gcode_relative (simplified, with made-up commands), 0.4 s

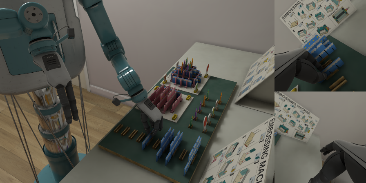R 473 19 329, 0 0 -100, 100 0 0, 96, tips 15 -12 123, 21 106 124, 4 106 125. L 428 304 55, 2 -4 -100, -86 -51 0, 0, tips 15 -39 125, 17 -55 126, 6 -44 75. Base. Camera 1008 -53 710, -73 38 -56, 48 88 -3

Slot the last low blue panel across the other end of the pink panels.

T2 G91 G1 X0.0 Y-0.1 Z2.2 A-0.2 B-0.3 C-0.2 S0.0
T2 M100 (thumb) 0.5 -6.5 -3.1
T2 M100 (index) 0.6 6.1 -3.4
T2 M100 (middle) 0.0 -0.1 -3.5
